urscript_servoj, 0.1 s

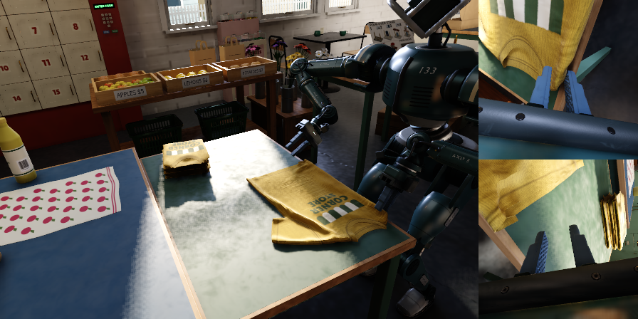R joints 79 68 -125 141 -13 -73 -154, 401 -248 48, 85 -2 -52, 51 -16 84, 31. L joints 50 57 -78 141 28 -87 -9, 370 182 30, 53 0 -85, -85 0 -53, 20. Torso joints 287. Base. Camera 1036 695 618, -35 -81 -47, -90 43 -7
servoj([1.3754, 1.1953, -2.1821, 2.4643, -0.2247, -1.2790, -2.6905]) # right
rq_move(183) # right
servoj([0.8676, 0.9865, -1.3609, 2.4536, 0.4800, -1.5203, -0.1577]) # left
rq_move(209) # left
set_torso([0.287])
set_base([0.000, 0.000, 0.0000])

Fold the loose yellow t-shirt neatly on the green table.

servoj([1.4448, 1.2162, -2.1265, 2.4492, -0.0412, -1.2050, -2.6937]) # right
servoj([0.8920, 0.9819, -1.3385, 2.4586, 0.5530, -1.5456, -0.1686]) # left
rq_move(208) # left
